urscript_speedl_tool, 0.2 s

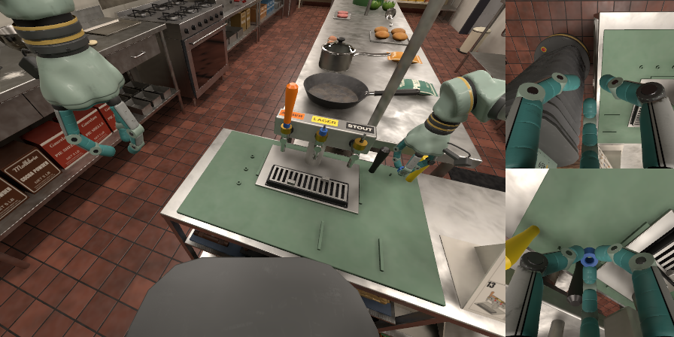R 450 454 407, 0 100 1, -99 0 14, 16, tips 0 -16 146, 14 8 146, -13 8 146. L -229 236 271, 0 100 0, -17 0 98, 28, tips 0 22 147, 19 -11 146, -19 -11 146. Base. Head 0 48. Camera 1383, 0 74 67, 100 0 0

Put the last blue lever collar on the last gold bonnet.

speedl(in_tool([-0.002, 0.115, -0.213, 0.00, -0.01, -0.05]), a=5) # right
rq_move(253) # right
set_thumb([0.000, 0.000, 0.000]) # right
set_index([0.000, 0.000, 0.000]) # right
set_middle([0.000, 0.000, 0.000]) # right
speedl(in_tool([0.002, 0.000, 0.000, 0.00, 0.00, 0.00]), a=5) # left
rq_move(206) # left
set_thumb([0.000, 0.000, 0.000]) # left
set_index([0.000, 0.000, 0.000]) # left
set_middle([0.000, 0.000, 0.000]) # left
set_base([0.000, 0.000, 0.00])
set_head([0.00, 0.00])
